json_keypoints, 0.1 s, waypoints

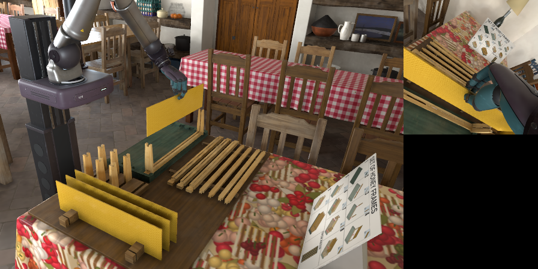R 405 278 1062, 8 -2 -100, 100 1 8, 0, tips 15 39 124, 23 53 125, 6 53 125, -10 43 56, -22 42 51. Base. Camera 1083 -804 1526, -41 79 -45, 88 48 5
{"arm": {"points": [396.0, 279.8, 1181.6, 395.1, 277.6, 1061.3, 415.1, 277.8, 1062.8], "thumb": [14.5, 39.0, 123.9], "index": [22.7, 52.8, 125.2], "middle": [5.5, 52.5, 124.7], "ring": [-9.9, 42.9, 56.1], "little": [-22.0, 42.1, 50.6]}, "base": [0.0, 0.0, 0.000]}

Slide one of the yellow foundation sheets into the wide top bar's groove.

{"arm": {"points": [396.7, 280.6, 1181.9, 394.5, 277.2, 1061.5, 415.1, 277.3, 1062.9], "thumb": [15.1, 49.1, 120.6], "index": [21.6, 47.1, 123.0], "middle": [5.3, 47.2, 122.0], "ring": [-10.0, 43.1, 56.1], "little": [-21.6, 42.1, 50.5]}, "base": [-0.1, 0.1, 0.000]}
